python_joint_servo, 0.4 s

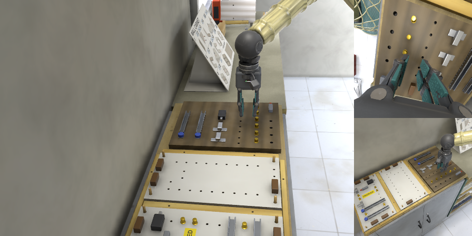R joints 145 53 37 117 -65 -73 -37, 634 -318 96, 0 1 -100, 99 -14 0, 31. Torso joints 546. Base. Camera 770 837 777, 8 -85 -52, -100 -4 -9
arm.servo_j([2.534, 0.929, 0.639, 2.039, -1.127, -1.281, -0.641])
arm.gripper.move(0.031)
torso.move(0.546)
base.move(0.000, 0.000, 0.000)

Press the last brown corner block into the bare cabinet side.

arm.servo_j([2.572, 1.038, 0.576, 1.971, -1.183, -1.352, -0.776])
